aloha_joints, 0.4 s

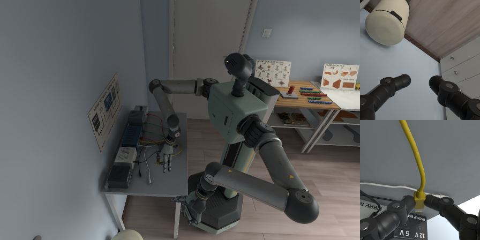R joints 92 25 -108 124 -71 -36 80, 481 -56 78, 45 11 -89, -27 96 -2, 8, tips 0 -14 144, 23 83 144, 0 12 146, -23 82 143. L joints 109 71 -115 133 -73 -26 75, 474 344 138, 42 11 -90, -26 97 -1, 22, tips 0 20 145, 23 -102 129, 0 -19 146, -23 -102 129. Torso joints 676. Base. Camera 684 653 1016, -33 -71 -63, -92 38 5
[1.897, 1.234, -2.007, 2.326, -1.282, -0.446, 1.301, 0.17, 0.000, 0.020, 0.145, 0.023, -0.102, 0.129, 0.000, -0.019, 0.146, -0.023, -0.102, 0.129, 1.599, 0.441, -1.886, 2.157, -1.238, -0.628, 1.390, 0.07, 0.000, -0.014, 0.144, 0.023, 0.083, 0.144, 0.000, 0.012, 0.146, -0.023, 0.082, 0.143, 0.676, 0.000, 0.000, 0.000]

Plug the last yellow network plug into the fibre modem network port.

[1.901, 1.234, -2.006, 2.328, -1.286, -0.443, 1.303, 0.17, 0.000, 0.020, 0.145, 0.023, -0.102, 0.129, 0.000, -0.018, 0.146, -0.023, -0.102, 0.130, 1.718, 0.419, -2.015, 2.110, -1.241, -0.559, 1.674, 0.00, 0.000, 0.002, 0.137, 0.023, 0.088, 0.141, 0.000, -0.013, 0.133, -0.023, 0.077, 0.146, 0.674, 0.000, 0.000, 0.000]
